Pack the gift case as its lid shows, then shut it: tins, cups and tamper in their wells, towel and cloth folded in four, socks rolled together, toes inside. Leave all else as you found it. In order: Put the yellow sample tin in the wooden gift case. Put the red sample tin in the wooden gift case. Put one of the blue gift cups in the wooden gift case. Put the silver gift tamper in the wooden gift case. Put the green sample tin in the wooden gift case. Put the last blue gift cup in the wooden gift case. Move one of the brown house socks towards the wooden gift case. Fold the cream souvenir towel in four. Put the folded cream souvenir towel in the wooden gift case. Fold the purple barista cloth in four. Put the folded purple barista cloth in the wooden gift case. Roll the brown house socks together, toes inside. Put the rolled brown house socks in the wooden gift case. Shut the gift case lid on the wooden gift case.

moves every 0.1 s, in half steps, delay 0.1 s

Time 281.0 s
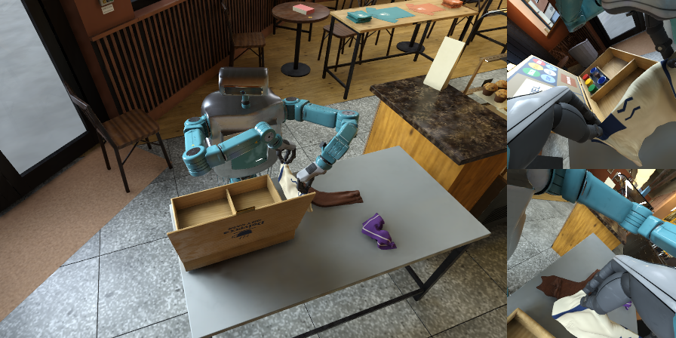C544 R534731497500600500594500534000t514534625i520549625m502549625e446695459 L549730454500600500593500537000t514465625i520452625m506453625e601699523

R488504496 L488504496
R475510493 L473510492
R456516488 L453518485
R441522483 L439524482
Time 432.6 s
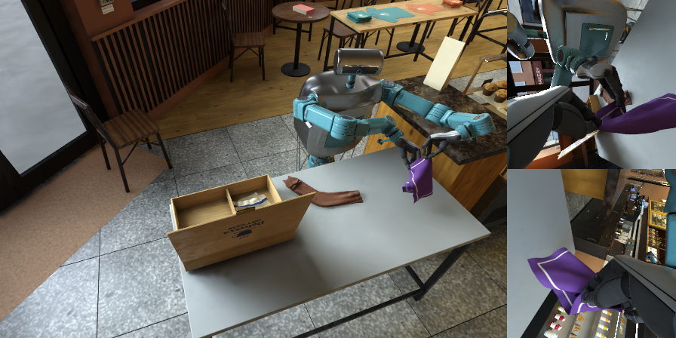C544 R676741496492547412600500491000t515540625i521548625m505549626e594695508 L683719487454571447575500434000t510453622i521453624m504445626e722714556

Lt507524504i500479501m500492500
Lt503511501i500490499m500495500
Lt500502500i500498499
Li500502500
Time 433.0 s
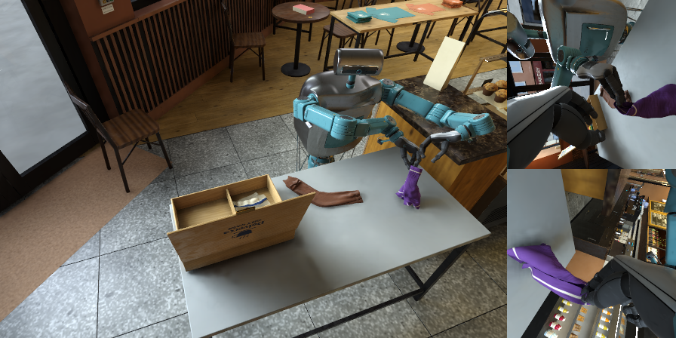C544 R676741496492547412600500491000t515540625i521548625m505548625e594695508 L683719487454571446575500434025t515474625i521432626m504435625e722714556

hold
Lt500499500
Lt500499500i500501500
hold
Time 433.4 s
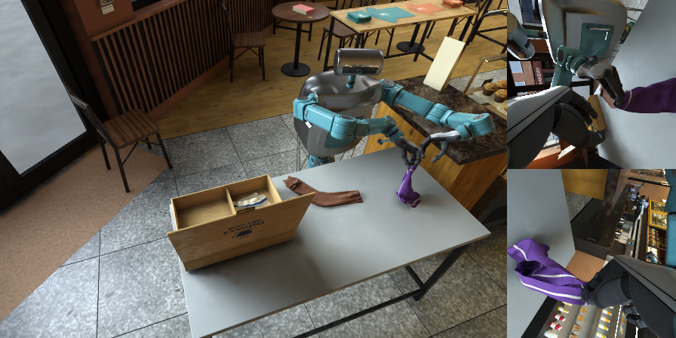C544 R676741496492547412600500491000t515540625i521548625m505548625e594695508 L683719487454571446575500434025t515473624i521433625m504434625e722714556

hold
hold
hold
hold
R497498499502500499500 L503496503t500505500i500495500m500495500
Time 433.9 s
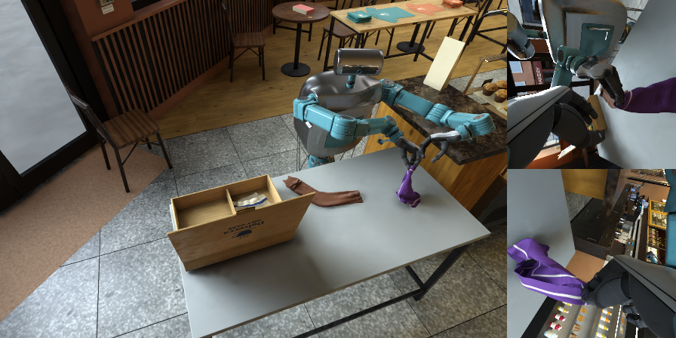C544 R676741496492547412600500491000t515540625i521548625m505548625e594695508 L683719487454571446575500434024t515473624i521434625m504434625e722714556

R495496498 L509490507t500507500i500493500m500493500
R490492497504498500500 L519480514
R488490496509496501500 L526472522
R487488495511494500500 L528470527503496501500
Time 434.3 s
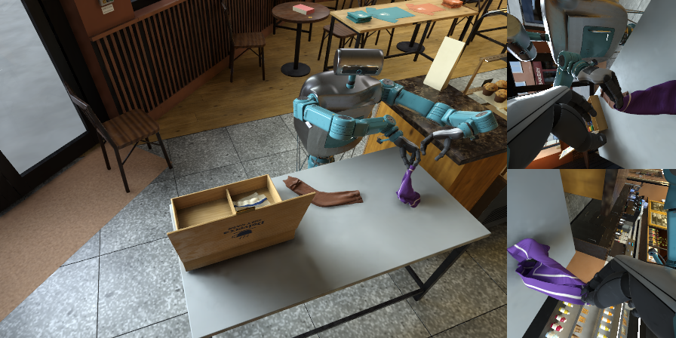C544 R674740495493550413600500492000t515540625i521548625m505548625e592694507 L686716489454571446576500434037t515479624i521427625m504427625e723713556

R487486495513494499500 L529476529504492500500e528488525
R490480496517496499500 L531486533508484499500
R491476495522496500500 L530496537510476498500
R495472493523494499500 L529504540513470499500
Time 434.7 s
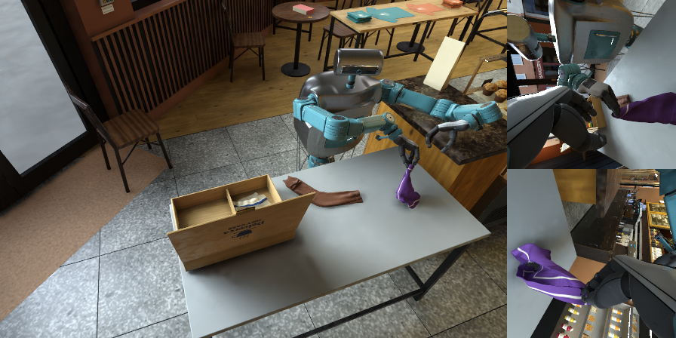C544 R672737495497559419600500496000t515540625i521548625m505548625e585693505 L692712496459573445581502442038t515479624i521427625m504427625e729712562

R496472495524494501500 L527508539514468498500
R496472495524494501500 L527508539514468498500
R496474495526494500500 L528508541515468500500
R495474493526494500500 L528508541513468501500
